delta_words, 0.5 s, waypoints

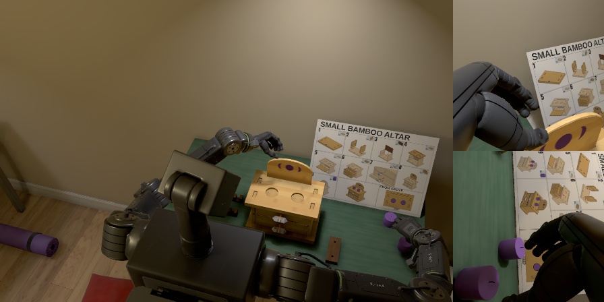R 520 1243 823, 33 88 35, -53 -13 84, 58, tips 12 4 104, 18 75 105, 3 75 105, -10 75 102, -23 77 91. L 113 1055 1047, 65 74 -18, -42 16 -89, 22, tips 13 -22 105, 18 -56 106, 4 -56 106, -11 -57 102, -23 -59 92. Base. Camera 1342, -4 70 71, 100 6 0

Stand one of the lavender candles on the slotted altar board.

R right 7 down 33 away 4 tipnear 1 tipright 1 open 1t500500500i500499500m500499500r500500500l500499500 L left 167 down 5 away 41 tipaway 1 ccw 6 open 1t500500500i500500500m500500500r500501500l500500500 B500500500
